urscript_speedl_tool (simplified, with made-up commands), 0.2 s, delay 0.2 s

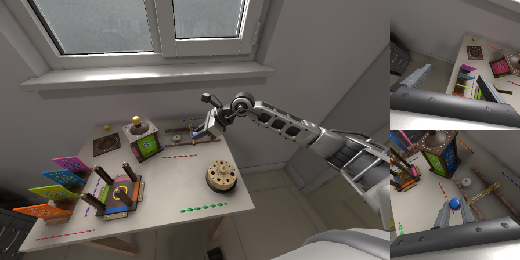R 5 361 364, -65 74 14, 21 -1 98, 24. L -495 217 151, -17 77 62, 96 0 27, 110. Base. Camera 473, 0 68 73, 100 0 0

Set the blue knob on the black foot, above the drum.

right: speedl(in_tool([-0.097, -0.169, -0.108, 0.46, -0.01, -0.52]), a=5)
right: rq_move(254)
left: speedl(in_tool([0.000, 0.000, 0.000, 0.00, 0.00, 0.00]), a=5)
left: rq_move(0)
set_base([0.000, 0.000, 0.00])
